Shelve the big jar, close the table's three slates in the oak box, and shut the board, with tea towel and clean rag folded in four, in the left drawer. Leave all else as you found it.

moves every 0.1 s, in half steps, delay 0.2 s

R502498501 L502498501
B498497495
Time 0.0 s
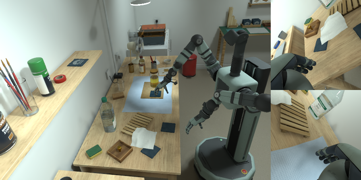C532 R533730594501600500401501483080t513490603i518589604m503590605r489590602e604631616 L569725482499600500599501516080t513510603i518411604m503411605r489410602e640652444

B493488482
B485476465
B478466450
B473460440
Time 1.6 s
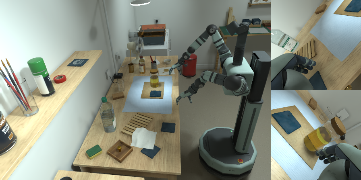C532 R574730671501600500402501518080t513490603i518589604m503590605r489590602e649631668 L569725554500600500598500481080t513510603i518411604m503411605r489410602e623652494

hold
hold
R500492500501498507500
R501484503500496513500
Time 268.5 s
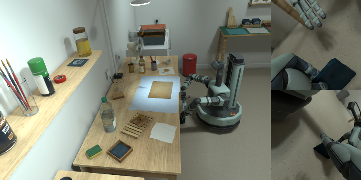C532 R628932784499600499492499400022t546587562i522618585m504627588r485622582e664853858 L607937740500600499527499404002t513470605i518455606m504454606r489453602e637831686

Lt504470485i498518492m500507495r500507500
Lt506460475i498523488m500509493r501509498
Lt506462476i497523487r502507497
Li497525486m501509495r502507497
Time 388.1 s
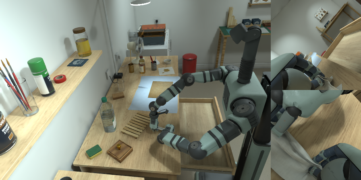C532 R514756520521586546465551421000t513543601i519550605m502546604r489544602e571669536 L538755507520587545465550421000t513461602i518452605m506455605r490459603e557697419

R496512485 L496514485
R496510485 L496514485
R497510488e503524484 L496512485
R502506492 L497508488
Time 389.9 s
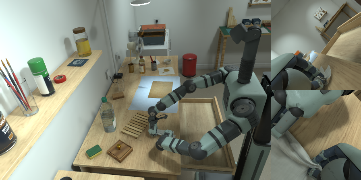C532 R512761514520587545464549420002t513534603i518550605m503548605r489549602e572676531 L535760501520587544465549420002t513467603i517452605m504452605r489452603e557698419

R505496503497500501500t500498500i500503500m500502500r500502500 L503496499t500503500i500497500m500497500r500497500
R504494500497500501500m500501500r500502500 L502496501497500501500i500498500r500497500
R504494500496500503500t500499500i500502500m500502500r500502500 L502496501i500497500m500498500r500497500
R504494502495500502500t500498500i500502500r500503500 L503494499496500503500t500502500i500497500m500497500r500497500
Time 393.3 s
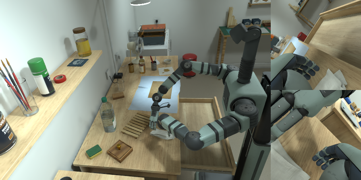C532 R513744516503600506459507409052t513507605i518572606m503572606r489572603e574655562 L535744500504600508459509409052t513493605i518429605m503428605r489428602e552681419

hold
R504500502497500501500 L505500503499494502500t500501500i500499500m500499500r500499500e504510497
R504502502495500502500 L511502505499486502500t500502500i500498500m500498500r500498500e507518490
R503504504494500504500 L514502507500476504500t500503500i500497500m500497500r500497500
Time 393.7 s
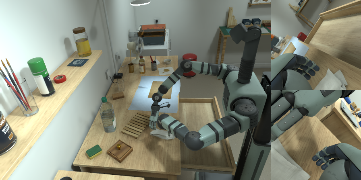C532 R513744516503600505459506409052t513507605i518572606m503572606r489572603e574655563 L535744500503600508461508408052t513493605i518428605m503428605r489428602e552681419

R502506505494500504500 L516502508501470507500t500502500i500498500m500498500r500498500
R503508508492500503500 L519502507501468507500t500503500i500497500m500497500r500497500
R501508507491500505500 L518502509500468504500
R501506507491500505500 L518504509500468504500t500503500i500497500m500497500r500497500
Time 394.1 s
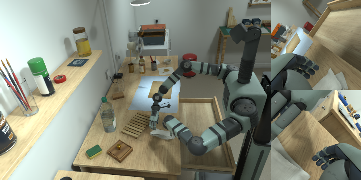C532 R512745517501600500459500409052t513507605i518572606m503572606r489572603e574657566 L538744502497600508480507402057t513496605i518426605m503425605r489425602e555685413

R501506507492498503500 L517502510502468505500
R504508506492498503500 L520502510502468505500t500503500i500497500m500497500r500497500e511520492
R504508506491500505500 L518502509499468506500e507522499
R501506507491500505500 L518504509499468506500t500504500i500497500m500497500r500497500e504516502
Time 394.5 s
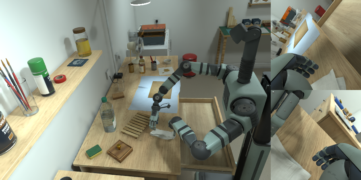C532 R512747518498600494460494409052t513507605i518572606m503572606r489572603e575660569 L541745503492599508504508400063t513499605i518423605m503422605r489422602e558688410

R501508507492500503500 L520504510502468505500t500502500e503514504
R501506507492500503500 L518504509502468505500t500503500i500497500m500497500r500497500e501514512
R502506505491500505500 L518504509499468506500e496516518
R502506505491500505500 L517506510499468506500t500503500i500497500m500497500r500497500
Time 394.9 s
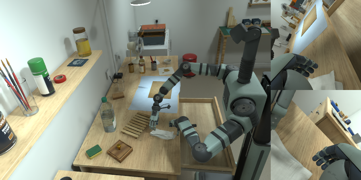C532 R512749519495599488460487409052t513507605i518572606m503572606r489572603e575663572 L544746505487599505528509405070t513502605i518420605m503419605r489419603e559692410

R501508507492500503500 L514510509497468505500
R501508507494500504500 L513514506497468507500t500502500i500498500m500497500r500497500
R502508505494500504500 L513516506495468506500t500502500i500498500
R502506505491500505500 L513520504495466506500i500498500m501498500r500498500e487522565
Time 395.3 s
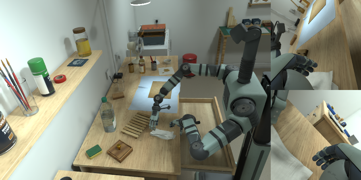C532 R512751520492598482460480410052t513507605i518572606m503572606r489572603e576667575 L547748507481598500550510414076t512505605i518416605m503417605r489416603e557695417

R504508506491500505500 L511518505495468506500t500502500i500498500m501498500r500498500e490526575
R502506505494500504500 L511514505496474505500m500498500e489516579
R501502503495500502500 L511508510498480504500e482490578
R501502503 L518506518502486501500e467426593
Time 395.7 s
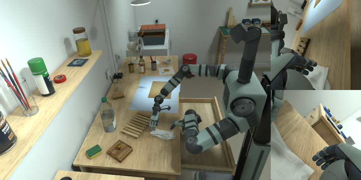C532 R511753521490597476461474412052t513507605i518572606m503572606r489572603e577671577 L549753508478597493568510427080t512508604i518414605m504414605r489414603e554699432

R503502504496500503500 L513508506499484502500t500501500i500499500m500498500r500498500e463364620
R503504504494500504500 L503512493494474504500e490344659
R502506505492500503500 L502514492493468505500m500499500e530374669
R502508505492500503500 L504516497494466508500t500502499i500498499m500499500r501499500e556424656
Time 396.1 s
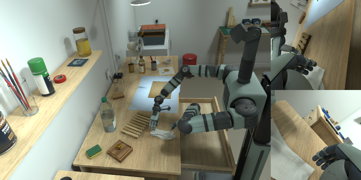C532 R511754522488596473461470413052t513507605i518572606m503572606r489572603e578673578 L551755509478597489576511436080t512508604i518413605m503412605r489412603e549676459

R503506504492500503500 L508516502495466506500e561466622
R502504501494500504500 L508514502497472505500i500497499m500498500r500499500e550490581
R500504500496500503500 L509510500498480504500e536496550
L507506499499488502500e522498528
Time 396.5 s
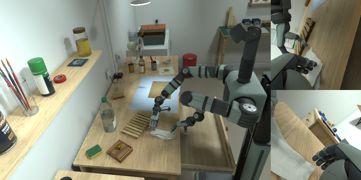C532 R511755523486593467462464415052t513507605i518572606m503572606r489572603e579677579 L552758509476595480588513455080t512510603i518414605m503411605r490411603e561665486

hold
hold
hold
hold
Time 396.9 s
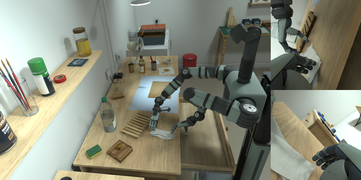C532 R511756523486593467462464415052t513507605i518572606m503572606r489572603e579678580 L552759509476595479591514460080t512510603i518411604m503410605r489410603e564665490

hold
R502496496 L502500496
hold
R503498495
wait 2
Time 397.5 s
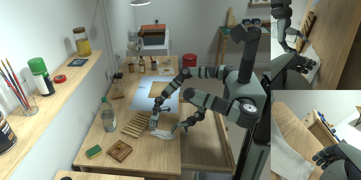C532 R511755523486593467462464415052t513507605i518572606m503572606r489572603e579678579 L552759509476595479591514460080t512510603i518411604m503410605r489410603e564665490

R501498498
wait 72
R504502495
R505506494
R506508492
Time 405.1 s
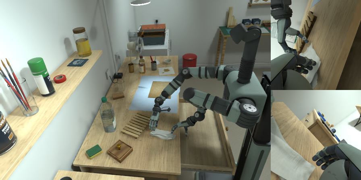C532 R511756522486593467462464415052t513507605i518572606m503572606r489572603e579678579 L552759509476595479591514460080t512510603i518411604m503410605r489410603e564665490

R506508492
R505506494
R504504497
R503504499
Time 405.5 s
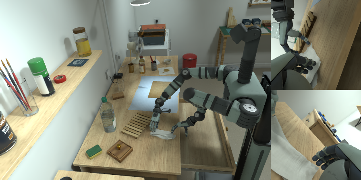C532 R512758521486593467462464415052t513507605i518572606m503572606r489572603e579679579 L552759509476595479591513460080t512510603i518411604m503410605r489410603e564665490

R501506498
R501508498
R502506496
R504498497
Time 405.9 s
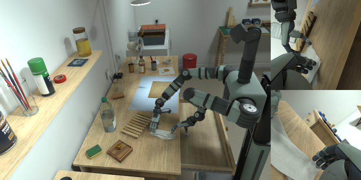C532 R512759521486593467462464415052t513507605i518572606m503572606r489572603e579681578 L552759509476595479591514460080t512510603i518411604m503410605r489410603e564665490

hold
hold
R501498498
hold
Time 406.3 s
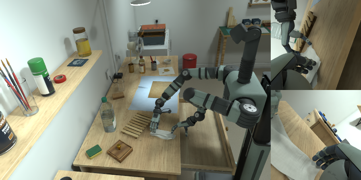C532 R512759521486593467462464415052t513507605i518572606m503572606r489572603e578680578 L552759509476595479591513460080t512510603i518411604m503410605r489410603e564665490

hold
hold
Rt500500499m500500499
hold
hold
hold
hold
Rt500500501
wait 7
Rt500499499
hold
hold
hold
hold
Rt500500501
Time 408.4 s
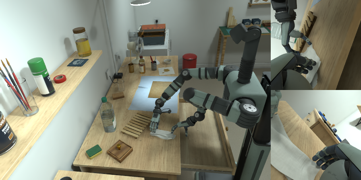C532 R512759521486593467462464415053t513506604i518572606m503572605r489572603e578680578 L552759509476595479591513460080t512510603i518411604m503410605r489410603e564665490

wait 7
Rt500500499
hold
hold
hold
hold
hold
hold
Rt500500501
hold
R504496497497500501500 L498502499
R504492497496502503500 L495506502
R503494495 L493508501
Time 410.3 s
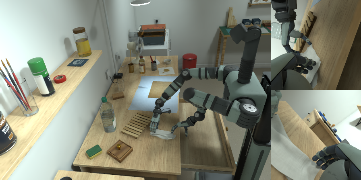C532 R512759521486593467462464415052t513507605i518572606m503572605r489572603e579681578 L552759509476595479590513460080t512510603i518411604m503410605r489410603e564665490

L496508500
R503500495
L501502498
R502498496
